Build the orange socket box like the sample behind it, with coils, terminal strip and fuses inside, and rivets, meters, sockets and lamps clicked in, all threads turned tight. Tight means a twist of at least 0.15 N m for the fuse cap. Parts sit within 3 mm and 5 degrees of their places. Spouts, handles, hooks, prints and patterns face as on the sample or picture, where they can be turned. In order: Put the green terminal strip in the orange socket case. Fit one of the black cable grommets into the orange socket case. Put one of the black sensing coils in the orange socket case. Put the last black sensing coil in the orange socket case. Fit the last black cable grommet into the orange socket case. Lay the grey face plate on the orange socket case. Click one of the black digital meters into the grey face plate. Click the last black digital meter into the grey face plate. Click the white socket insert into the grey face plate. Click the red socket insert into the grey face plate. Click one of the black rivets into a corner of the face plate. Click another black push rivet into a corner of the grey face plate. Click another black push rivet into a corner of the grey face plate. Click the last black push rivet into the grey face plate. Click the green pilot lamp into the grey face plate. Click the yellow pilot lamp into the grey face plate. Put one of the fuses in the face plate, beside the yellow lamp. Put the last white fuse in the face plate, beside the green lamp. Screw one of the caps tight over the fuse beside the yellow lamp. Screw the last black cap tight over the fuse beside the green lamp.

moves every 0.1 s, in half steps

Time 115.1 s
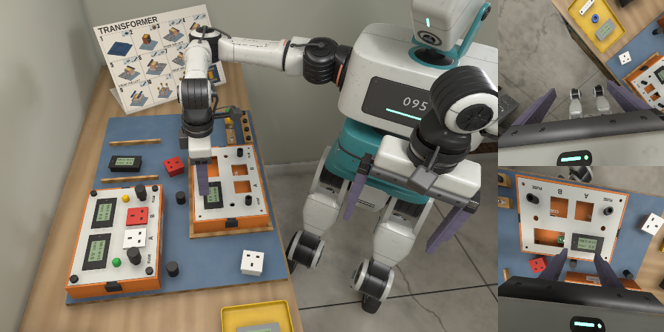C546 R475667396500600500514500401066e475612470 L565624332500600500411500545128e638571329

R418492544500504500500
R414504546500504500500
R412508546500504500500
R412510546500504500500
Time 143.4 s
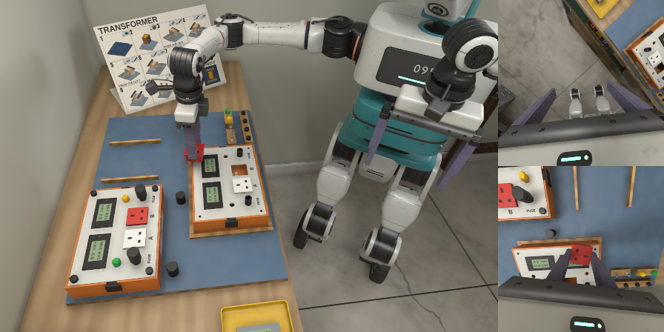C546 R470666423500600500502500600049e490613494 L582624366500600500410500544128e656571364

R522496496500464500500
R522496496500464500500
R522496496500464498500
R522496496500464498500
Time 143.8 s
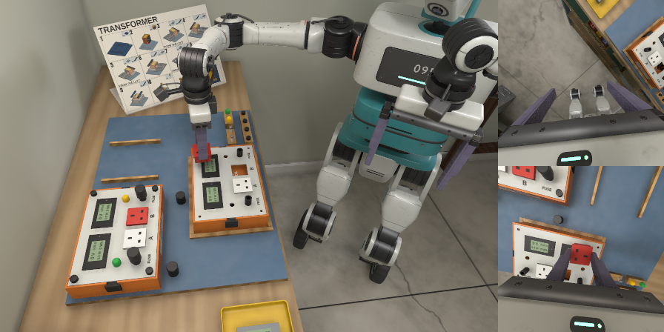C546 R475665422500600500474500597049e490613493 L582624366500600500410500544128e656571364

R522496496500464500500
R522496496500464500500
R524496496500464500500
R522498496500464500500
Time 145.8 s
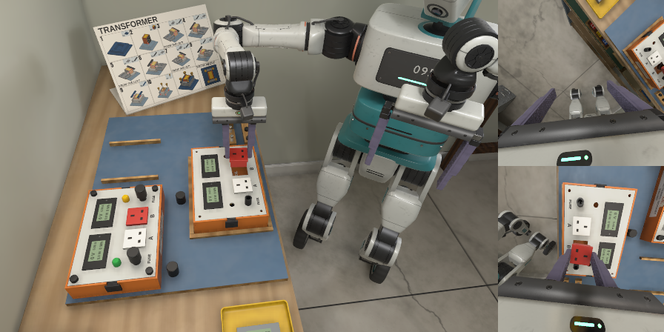C546 R500665417500600500401500490049e490613489 L583624366500600500410500544128e656572364

R504540498500492500500
R502526500500498500500
hold
hold
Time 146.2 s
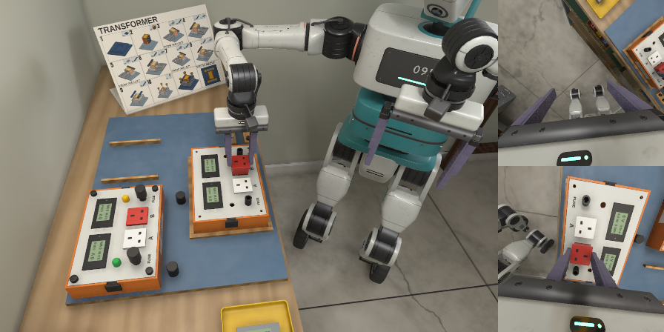C546 R501671417500600500401500486049e490615490 L582624366500600500410500544128e656572364

hold
R498502498500498500500
R498508498
R498516500500498500500
R498520500
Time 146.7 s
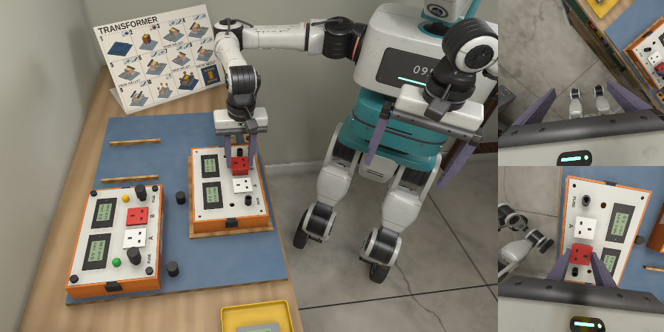C546 R500672417500600500401500484049e490615490 L583624366500600500410500544128e656572364

R500526500
R500526500
R500526500498500500500
R500528500
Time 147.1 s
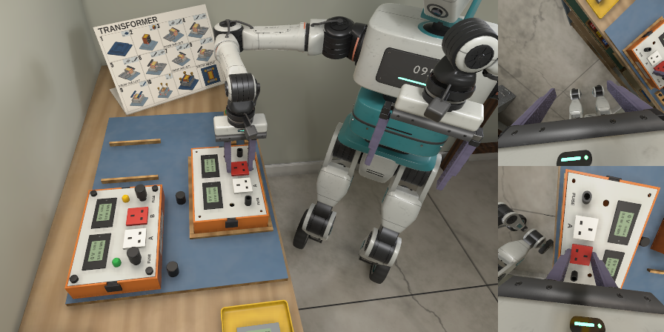C546 R500677417500600500401500484049e490616491 L583624367500600500410500544128e656572364

R500536500
R500540500
R500522500
R500504500
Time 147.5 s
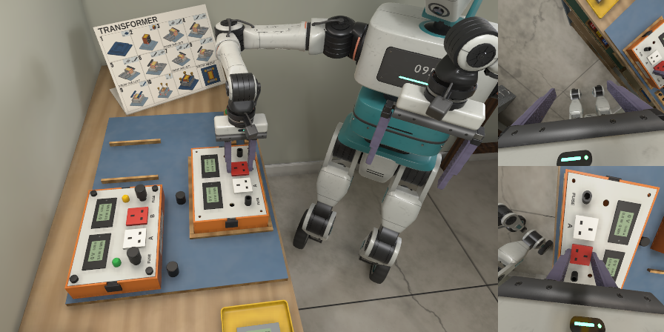C546 R500677417500600499401499484049e490616491 L583624367500600500410500544128e656572364

R500500500
hold
hold
hold
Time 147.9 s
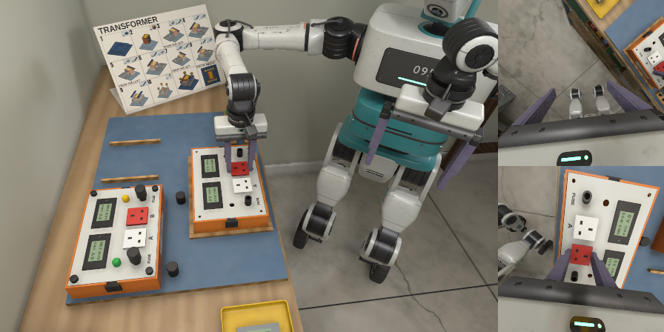C546 R500677417500600499401499484049e490616491 L583624366500600500410500544128e656572364

R500500500502500500511
hold
hold
hold
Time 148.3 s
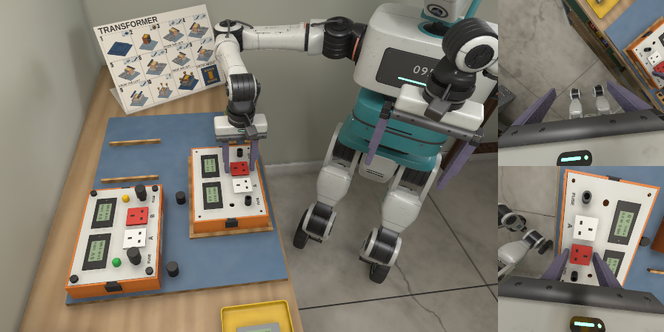C546 R500677417499600500401499485060e490616491 L582624366500600500410500544128e656572364

hold
hold
R500478500
R502458506500500500478
R507458539
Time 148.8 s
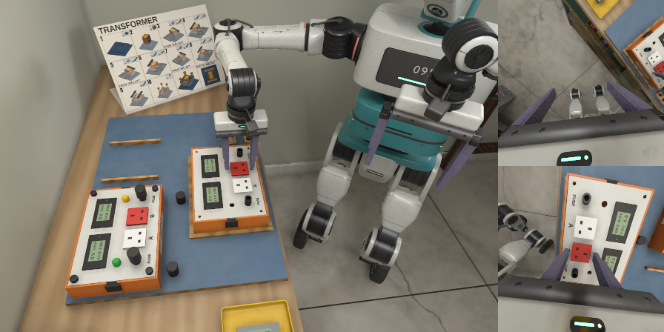C546 R500673417499600500401500484060e490615491 L582624366500600500410500544128e656572364

R510470575
R513484595
R515496599
R517508600
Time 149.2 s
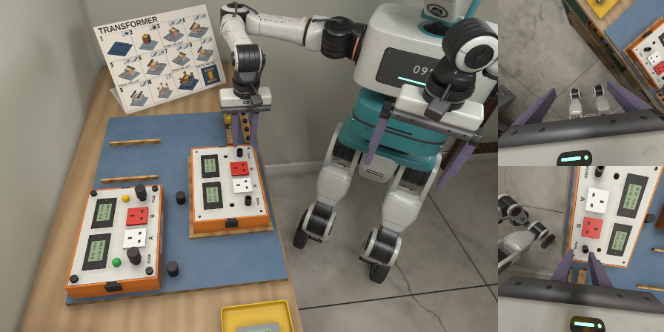C546 R503668436499600500401499484038e494610511 L582624367500600500410500544128e656572364

R515520599
R513530591
R512538579500500498500
R508542553
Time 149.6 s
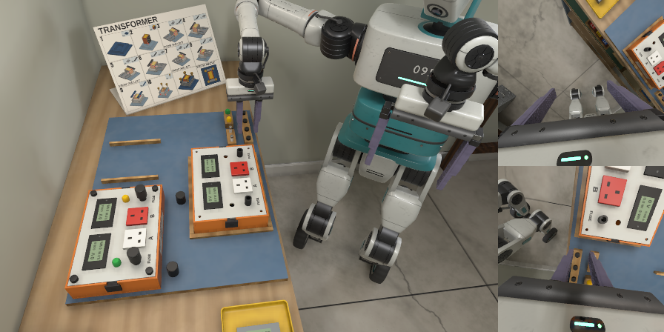C546 R506675457499600500401499484038e507601532 L583624366500600500410500544128e656572364

R504542526
R499526508
hold
R500500500
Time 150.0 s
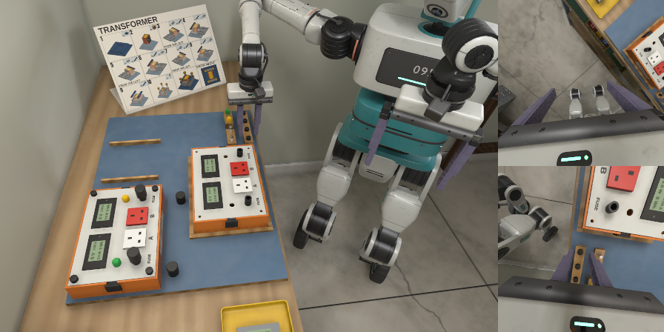C546 R506680460500600500401500484038e509599534 L582624366500600500410500544128e656572364

hold
R500502500
R502514500
R504526500
R504526500
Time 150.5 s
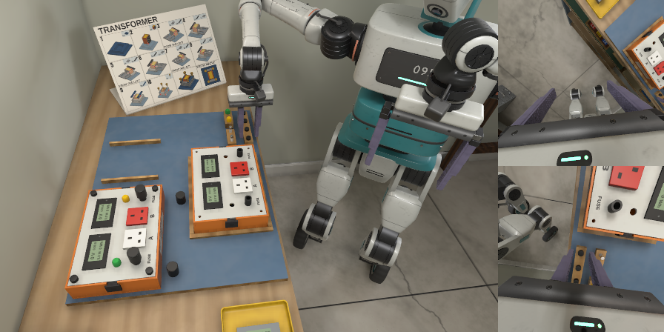C546 R507683460500600500401500484038e509599533 L582624366500600500410500544128e656572364

R502520500
hold
hold
R500500500500500500469
hold
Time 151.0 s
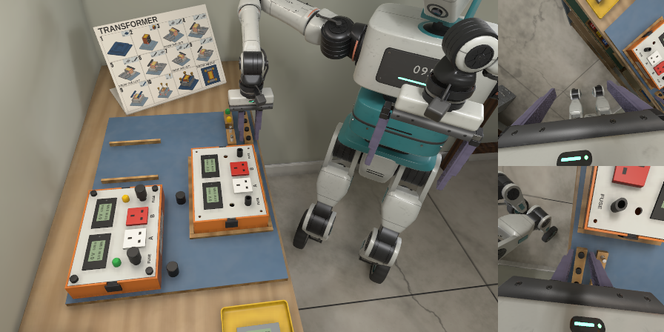C546 R507686460500600500401500484038e508599533 L582624366500600500410500544128e656572364

hold
hold
hold
hold
hold
